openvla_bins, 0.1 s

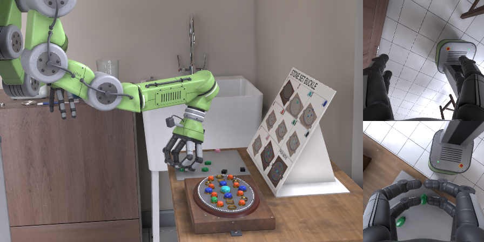R -10 140 1717, -29 96 -6, -64 -15 75, 3, tips 18 -10 130, 18 9 129, -18 13 131, -18 -13 131. L -440 -34 2214, 4 97 23, 48 18 -86, 126, tips 18 74 147, 18 -74 147, -18 -74 147, -18 74 147. Base. Camera 541, -4 -97 -23

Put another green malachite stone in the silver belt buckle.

130 120 122 128 123 127 12 128 128 128 128 128 128 128 128 128 128 128 128 128 128 128 128 128 128 255 128 128 128 128 128 128 128 128 128 128 128 128 128 128 128
